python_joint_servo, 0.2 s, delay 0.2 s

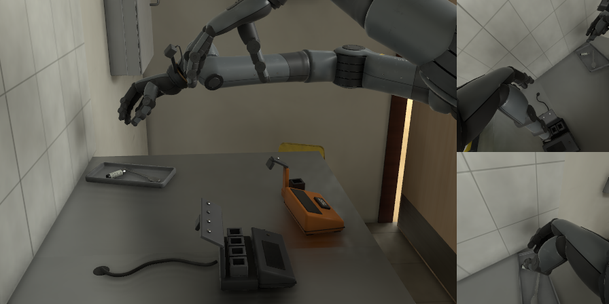R joints 75 68 -70 68 70 -42 86, 813 -401 152, 47 45 -76, 70 -72 0, 22, tips 17 27 124, 25 67 124, 6 66 125, -13 41 66. L joints 114 30 -63 57 -105 93 -129, 597 -91 311, 0 0 -100, -100 0 0, 96, tips 17 13 122, 29 -106 123, 6 -107 125, -18 -107 121. Torso joints 579. Camera 635 720 481, -4 -94 -35, -100 5 -1
right.servo_j([1.314, 1.195, -1.216, 1.186, 1.224, -0.726, 1.510])
right.gripper.move(0.022)
right.move_thumb(0.017, 0.027, 0.124)
right.move_index(0.025, 0.067, 0.124)
right.move_middle(0.006, 0.066, 0.125)
right.move_ring(-0.013, 0.041, 0.066)
left.servo_j([1.988, 0.517, -1.098, 1.003, -1.825, 1.622, -2.252])
left.gripper.move(0.096)
left.move_thumb(0.017, 0.013, 0.122)
left.move_index(0.029, -0.106, 0.123)
left.move_middle(0.006, -0.107, 0.125)
left.move_ring(-0.018, -0.107, 0.121)
torso.move(0.579)

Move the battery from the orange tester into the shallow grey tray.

finish()
